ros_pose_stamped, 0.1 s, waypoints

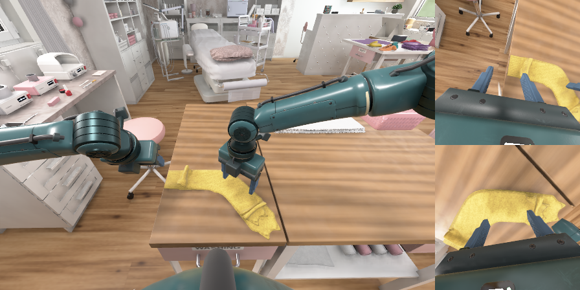R 435 -61 871, 5 -3 -100, -61 -79 -1, 80. L 452 192 934, 52 -2 -85, -1 -100 2, 60. Base. Head 0 40. Camera 114 0 1282, 77 0 -64, 0 -100 0
right_pose: {position: {x: 0.4353, y: -0.0613, z: 0.8707}, orientation: {x: 0.946, y: -0.322, z: 0.030, w: 0.004}}
right_gripper: {position: 0.0804}
left_pose: {position: {x: 0.4521, y: 0.1924, z: 0.9336}, orientation: {x: 0.962, y: 0.000, z: 0.272, w: 0.010}}
left_gripper: {position: 0.0595}
base: {forward: 0.0000, left: 0.0000, turn_left: 0.000}
head: {pan: 0.002, tilt: 0.699}

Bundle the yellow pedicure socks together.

right_pose: {position: {x: 0.4781, y: -0.0298, z: 0.8701}, orientation: {x: 0.963, y: -0.262, z: 0.063, w: 0.017}}
left_pose: {position: {x: 0.4256, y: 0.2267, z: 0.9404}, orientation: {x: 0.959, y: 0.000, z: 0.285, w: 0.010}}
base: {forward: -0.0004, left: 0.0000, turn_left: 0.000}
head: {pan: -0.006, tilt: 0.698}
